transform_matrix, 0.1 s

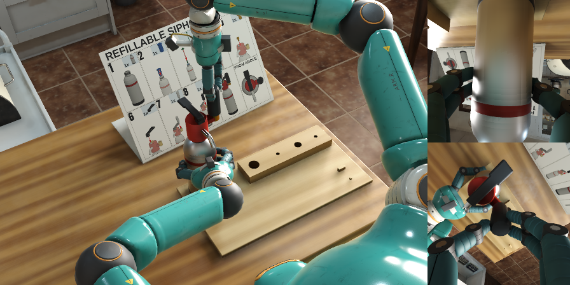R 530 -273 1145, -1 -1 -100, 59 -81 0, 19, tips 0 -18 145, 12 18 146, -12 19 146. L 537 -232 959, 74 -51 -44, 56 83 -1, 64, tips 0 45 145, 12 -36 147, -12 -36 147. Base. Camera -118 390 1916, 50 -50 -71, -75 -66 -6
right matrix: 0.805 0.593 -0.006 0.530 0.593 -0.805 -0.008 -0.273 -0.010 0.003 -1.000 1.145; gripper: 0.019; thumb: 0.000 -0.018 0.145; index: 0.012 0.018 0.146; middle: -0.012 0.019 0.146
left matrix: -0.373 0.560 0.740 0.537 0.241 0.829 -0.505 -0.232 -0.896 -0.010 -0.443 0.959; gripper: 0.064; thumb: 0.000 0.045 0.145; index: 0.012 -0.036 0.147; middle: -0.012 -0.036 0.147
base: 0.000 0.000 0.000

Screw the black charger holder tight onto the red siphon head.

right matrix: 0.992 0.128 -0.010 0.531 0.128 -0.992 -0.003 -0.273 -0.010 0.002 -1.000 1.145; gripper: 0.004; thumb: 0.000 -0.003 0.139; index: 0.012 0.003 0.141; middle: -0.012 0.007 0.142
left matrix: -0.374 0.558 0.741 0.537 0.237 0.829 -0.506 -0.232 -0.897 -0.013 -0.443 0.959; gripper: 0.049; thumb: 0.000 0.007 0.135; index: 0.012 -0.005 0.138; middle: -0.012 -0.006 0.139
